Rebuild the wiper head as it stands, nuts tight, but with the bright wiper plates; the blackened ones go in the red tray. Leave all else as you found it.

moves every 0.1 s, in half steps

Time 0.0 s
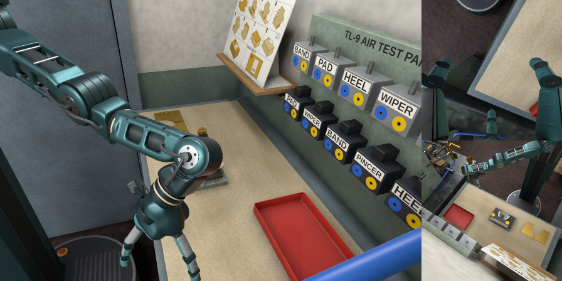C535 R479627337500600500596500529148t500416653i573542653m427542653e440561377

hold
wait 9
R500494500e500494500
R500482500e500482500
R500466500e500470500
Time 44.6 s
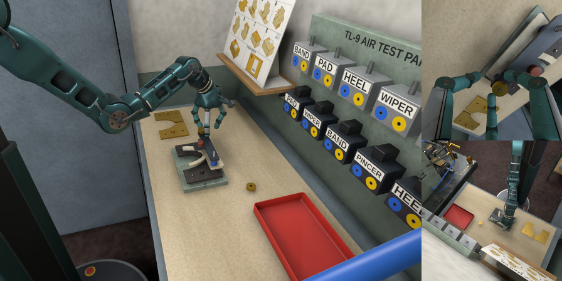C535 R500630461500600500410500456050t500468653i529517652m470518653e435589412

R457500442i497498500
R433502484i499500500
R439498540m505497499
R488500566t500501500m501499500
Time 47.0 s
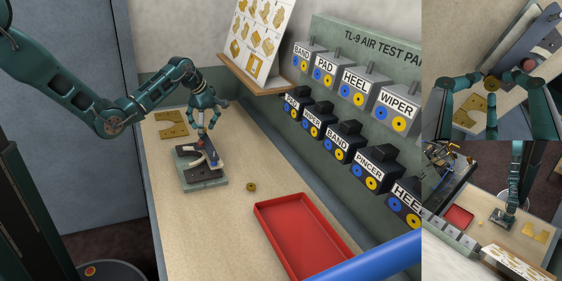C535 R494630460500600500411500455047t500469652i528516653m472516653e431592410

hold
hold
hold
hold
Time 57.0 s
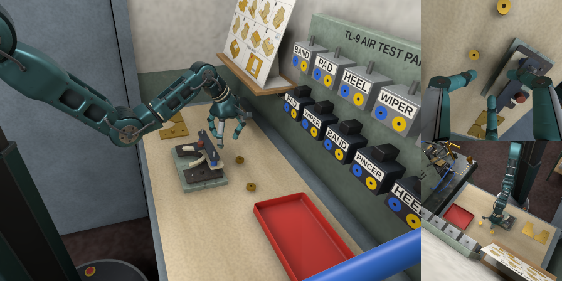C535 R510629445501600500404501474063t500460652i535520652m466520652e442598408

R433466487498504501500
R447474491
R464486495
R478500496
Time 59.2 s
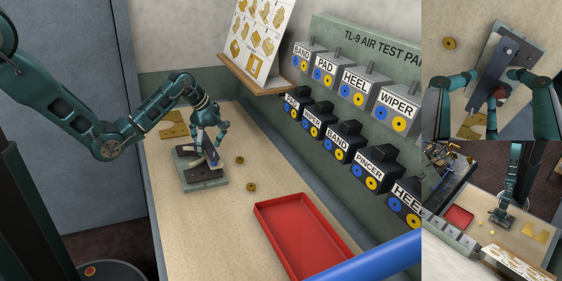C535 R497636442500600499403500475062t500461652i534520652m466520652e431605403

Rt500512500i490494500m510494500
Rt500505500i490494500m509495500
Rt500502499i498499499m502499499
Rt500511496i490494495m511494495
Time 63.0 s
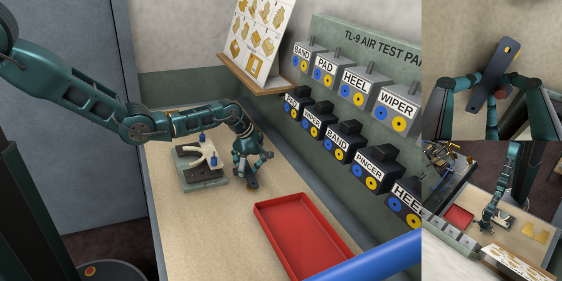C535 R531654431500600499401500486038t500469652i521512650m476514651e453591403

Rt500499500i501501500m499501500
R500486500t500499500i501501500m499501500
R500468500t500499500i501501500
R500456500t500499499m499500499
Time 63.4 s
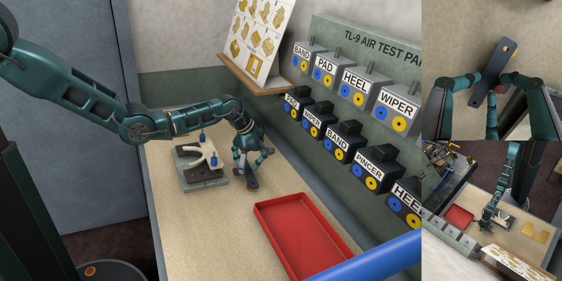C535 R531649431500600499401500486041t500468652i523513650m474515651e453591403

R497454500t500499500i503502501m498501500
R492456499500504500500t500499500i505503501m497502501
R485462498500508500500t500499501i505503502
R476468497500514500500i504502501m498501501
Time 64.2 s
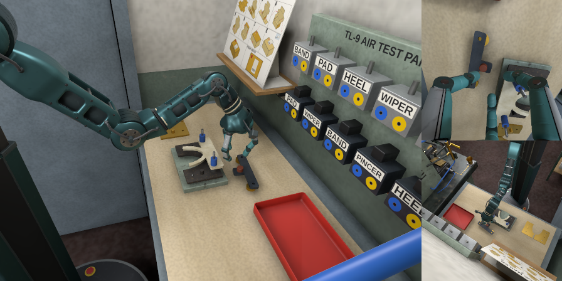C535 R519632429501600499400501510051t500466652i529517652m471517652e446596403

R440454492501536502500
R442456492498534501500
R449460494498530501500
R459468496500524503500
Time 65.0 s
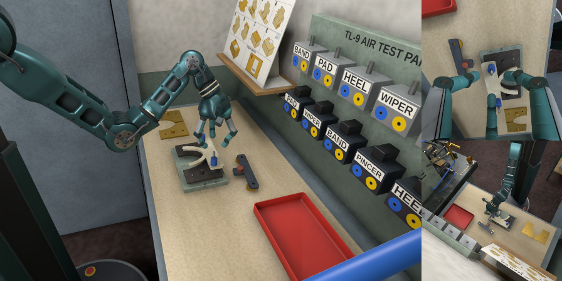C535 R504620427500600499408500540051t500466652i529517652m471517652e441599406

hold
hold
R500502500
R500514500t500505500i497498500m504498500
R502530499
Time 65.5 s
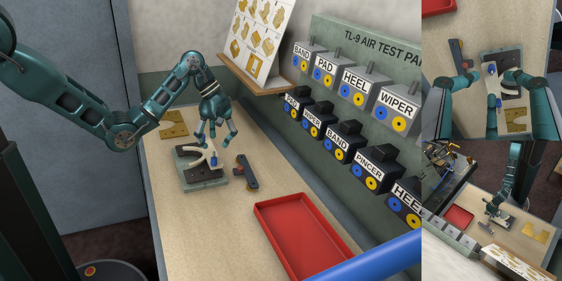C535 R504621427500600499408500539050t500467652i529517652m471517652e440599405

R502546499t500505500
R499558498t500504500i497498500m503498500
R499558498m503498500
R499550498i497498500
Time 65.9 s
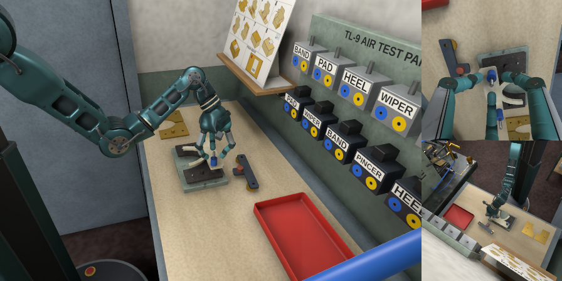C535 R504633427499600499408500539039t500473652i525515652m476514652e437602403

R500536500t500503499i497498499m503498499
R500526500t500510497i489494496m511494496
R500514500t500501500i500500501m501500500
Rt500497501i502501502m498501502
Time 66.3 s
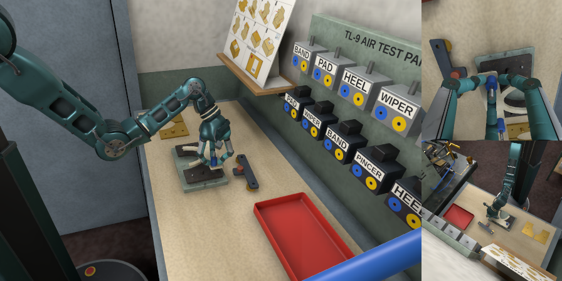C535 R504639427500600499408500539025t500479651i519511650m482510650e435603402

hold
hold
Rt500502500i498499500m502499500
Rt500508500i493496500m505497500
Rt500509500i496497500
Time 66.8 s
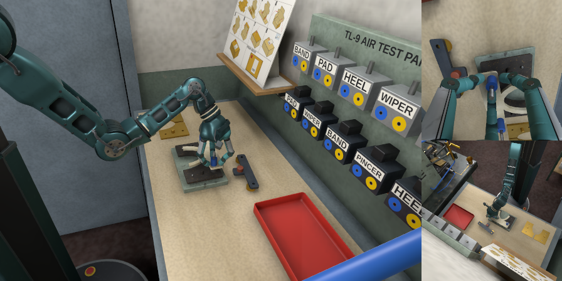C535 R504639427500600499408500539029t500477652i520512653m480512653e435603402

Rt500504500i495497500m505497500
Rt500501500m502499500
Rt500503499i495497498m505497498
Rt500506498i493496497m507496497
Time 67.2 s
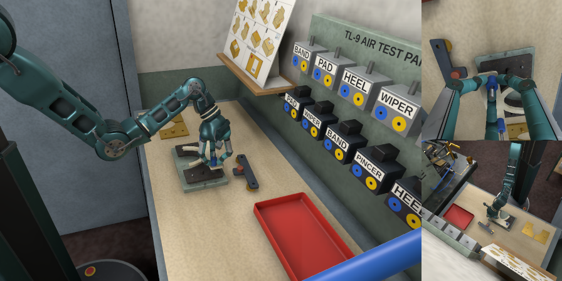C535 R504639427500600499408500539018t500483652i515509652m485509652e435603402

Rt500503499i496498498m504498498
R500496500t500503499i496498498m504497498
R500480500t500504498i495497497m505497497
R500462500i494497497m506497497
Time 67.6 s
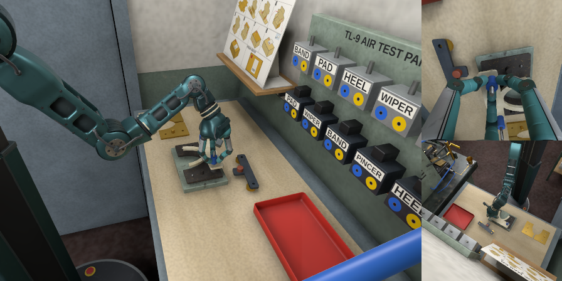C535 R504636427500600499408500539017t500483652i515508652m485509652e435603402

R500448500
R500442500
R500448500t500505498
R500458500i494496497m506496497
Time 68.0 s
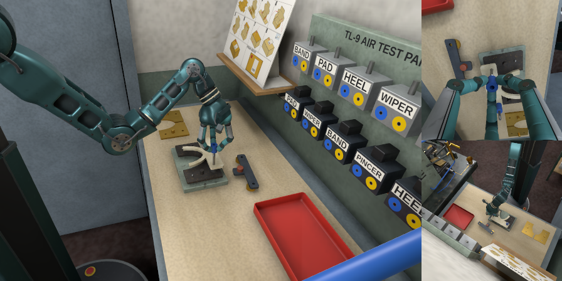C535 R504625427500600499408500539017t500484652i515508652m485509652e439601404

R500460497
R502460490
R506478476i493496497m507496497
R511500461
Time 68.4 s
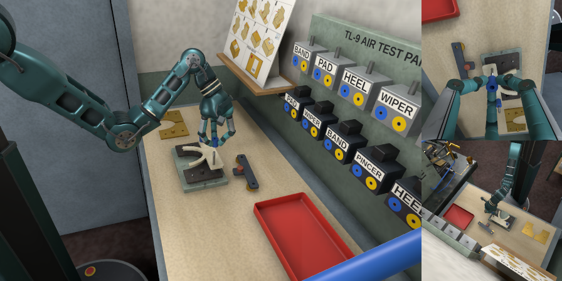C535 R505618423500600499408500539017t500484652i515508652m485508652e442599405

R515520444
R519530430t500506498
R522540419
R525544410i492495496m508496496
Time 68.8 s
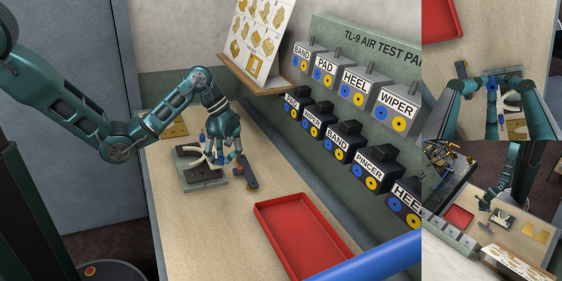C535 R510626407499600499408500539016t500484652i515508652m485508652e441602397

R525546407t500506497
R525544407
R525544407
R525544410
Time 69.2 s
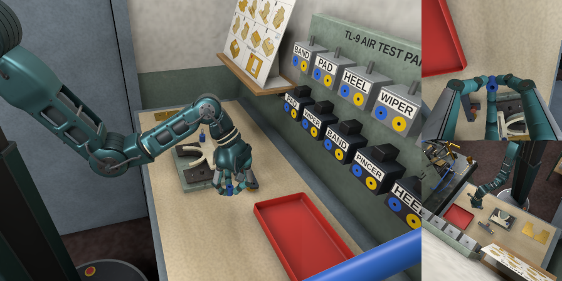C535 R516635387499600500408500539016t500484652i515508652m485508652e440604387

R523542416
R519536425
R515528442
R511524458
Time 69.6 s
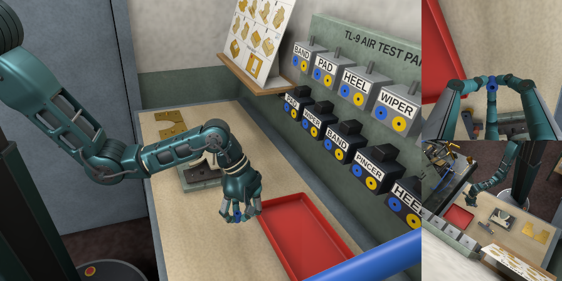C535 R520643372499600500408500539016t500484652i515508652m485508652e440604380

R508526472
R505532485
R502536493
R500538497
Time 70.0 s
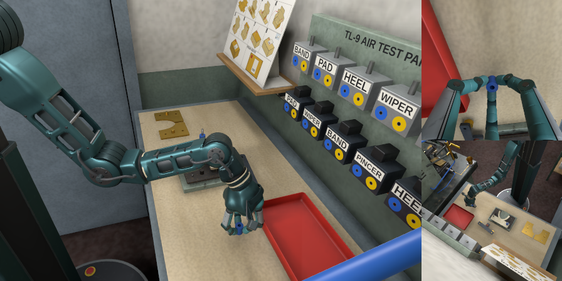C535 R521650369500600499408500539016t500484652i515508652m485508652e440604378

R500532500
R498522501
R498512501
R500504500
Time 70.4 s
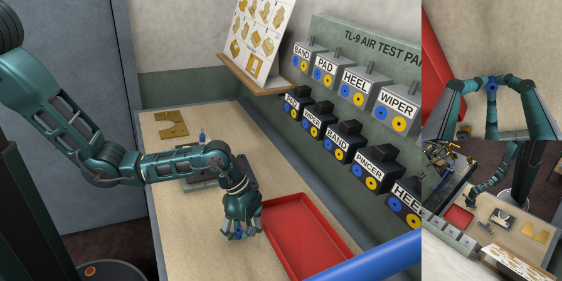C535 R521654369500600499408500539016t500484652i515508652m485508652e439605378

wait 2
R500500500t500503499i496498498m504498498
R500498500t500499500i499500500m501500500
Ri501500500m499500500
R500494500t500499500i501501500m499501500
R500476500t500498500i502501500m498501500
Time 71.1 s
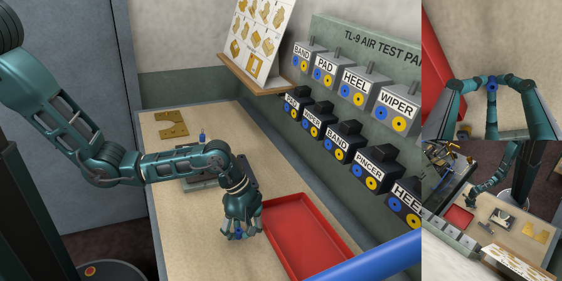C535 R521654369500600499408500539020t500482652i516509652m484509652e439605378

R501456502t500497500i502501500m498501500
R500432506t500493500i506503500m494503500
R496416517
R489416542t500495500
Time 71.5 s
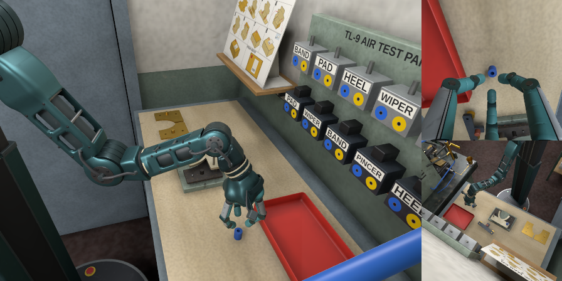C535 R520640371500600499408500539031t500476652i520512652m480512652e441603379

R482426564
R476446585i501501500m499501500
R474468597
R470482603
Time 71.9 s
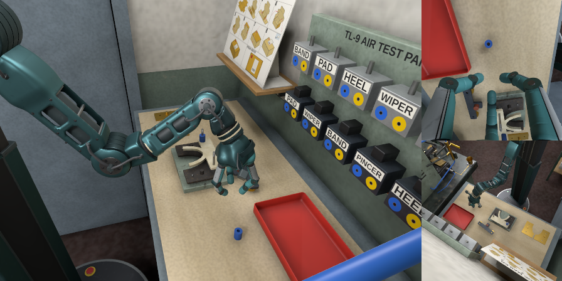C535 R515628388500600499408501539035t500474652i522513652m478513652e442603386

R472488604
R472490604
R472490604
R470490603
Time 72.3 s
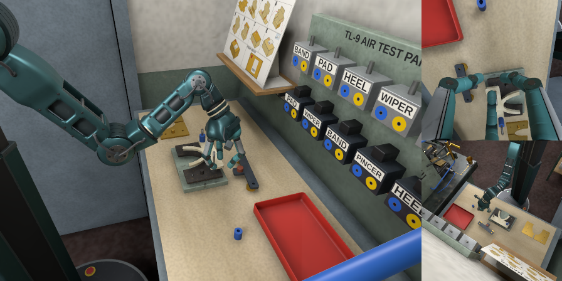C535 R508625411500600499408500539035t500474652i523513652m477513652e440602397

R472490604
R472488604
R470488603
R470488603
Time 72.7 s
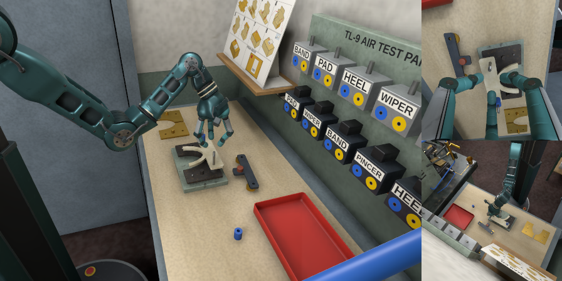C535 R502623434500600499408500540035t500474652i523513652m477513652e439599408

R472490602
R475490596
R476492585
R482494564
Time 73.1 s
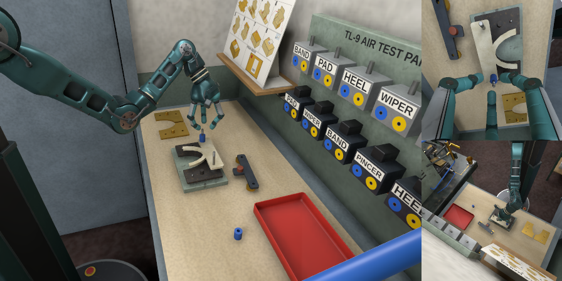C535 R495621455500600499408500540035t500474652i523513652m477513652e438593420

R489494542
R494496521
hold
hold
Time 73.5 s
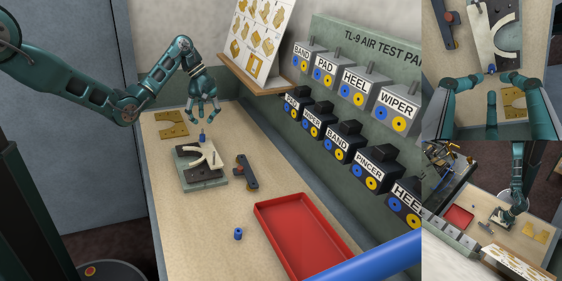C535 R494620461500600499408500540035t500474652i523513652m477513652e438591424

hold
hold
R500516500
R500532500
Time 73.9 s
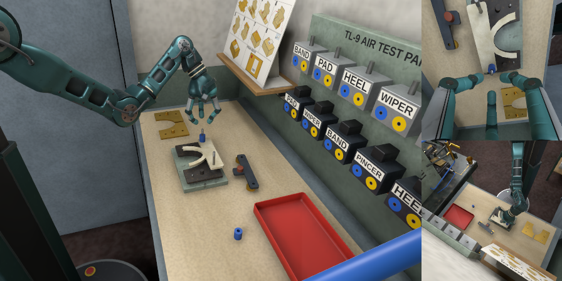C535 R494621461500600499408500539035t500474652i523513652m477513652e438592423

R500548497
R502556499
R499556498
R499550498
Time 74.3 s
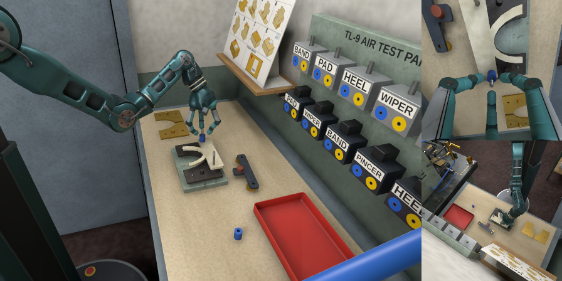C535 R494633460500600499408500539035t500474652i523513652m477513652e436595421

R500538500
R500526500
R500512500
hold
